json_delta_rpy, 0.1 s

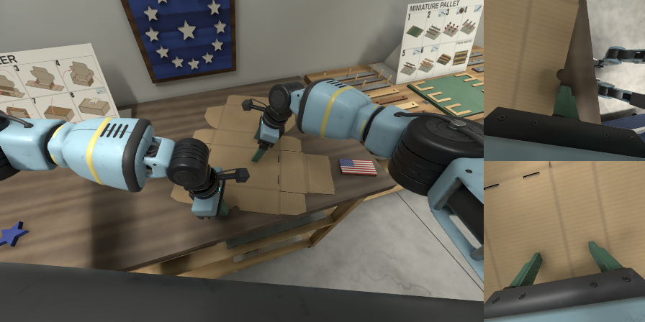R 623 -12 17, 2 31 -95, 100 -5 0, 90. L 394 70 14, -2 -24 -97, -100 3 1, 0. Base. Head 4 53. Camera 181 5 513, 61 4 -79, 7 -100 0

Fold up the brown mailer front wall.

{"right": {"grip": 0.82}, "left": {"position": {"x": 0.4, "y": -0.1, "z": 3.0}}}
